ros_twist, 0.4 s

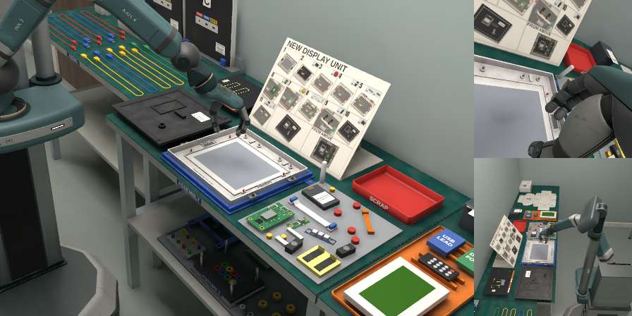R 446 463 145, 0 0 -100, 66 75 0, 42, tips 15 18 124, 21 75 125, 4 76 126. Base. Camera 1486 -399 900, -64 55 -53, 63 77 4

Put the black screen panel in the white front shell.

twist: {linear: {x: -0.069, y: 0.052, z: 0.001}, angular: {x: 0.00, y: 0.00, z: 0.15}}
gripper: {position: 0.043}
thumb: {thumb_x: 0.000, thumb_y: 0.000, thumb_z: 0.000}
index: {index_x: 0.000, index_y: 0.000, index_z: 0.000}
middle: {middle_x: 0.000, middle_y: 0.000, middle_z: 0.000}
cmd_vel: {linear: {x: 0.000, y: 0.000}, angular: {z: 0.000}}
